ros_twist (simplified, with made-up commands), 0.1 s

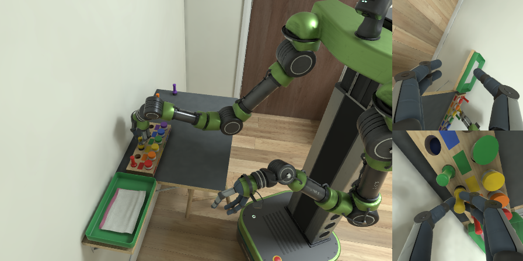R 702 -389 82, 14 1 -99, -58 81 -8, 5, tips 0 -10 145, 12 11 146, -12 13 147. L 499 110 162, 71 0 -71, 71 0 71, 60, tips 0 39 145, 12 -38 146, -12 -38 147. Base. Camera 764 595 1045, -24 -68 -69, -95 33 0

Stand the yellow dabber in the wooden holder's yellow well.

right_twist: {linear: {x: 0.000, y: 0.009, z: -0.028}, angular: {x: 0.00, y: 0.00, z: 0.00}}
right_gripper: {position: 0.000}
right_thumb: {thumb_x: 0.000, thumb_y: 0.000, thumb_z: 0.000}
right_index: {index_x: 0.000, index_y: 0.000, index_z: 0.000}
right_middle: {middle_x: 0.000, middle_y: 0.000, middle_z: 0.000}
left_twist: {linear: {x: 0.000, y: 0.000, z: 0.000}, angular: {x: 0.00, y: 0.00, z: 0.00}}
left_gripper: {position: 0.060}
left_thumb: {thumb_x: 0.000, thumb_y: 0.000, thumb_z: 0.000}
left_index: {index_x: 0.000, index_y: 0.000, index_z: 0.000}
left_middle: {middle_x: 0.000, middle_y: 0.000, middle_z: 0.000}
cmd_vel: {linear: {x: 0.000, y: 0.000}, angular: {z: 0.00}}
